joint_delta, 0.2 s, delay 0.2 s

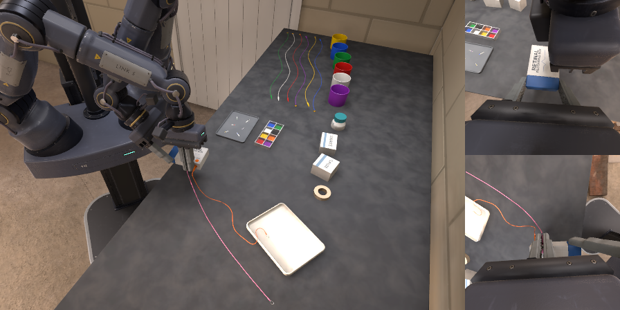R joints -55 58 4 81 -32 57 121, 379 198 101, 23 -3 -97, -69 -71 -14, 4. L joints -26 34 22 145 -78 74 -16, 303 180 100, 48 53 -70, 74 -67 0, 65. Torso joints 499. Camera 962 63 728, -64 29 -71, 42 91 0

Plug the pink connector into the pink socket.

R504503519497489507513496 L500499501501494498498490
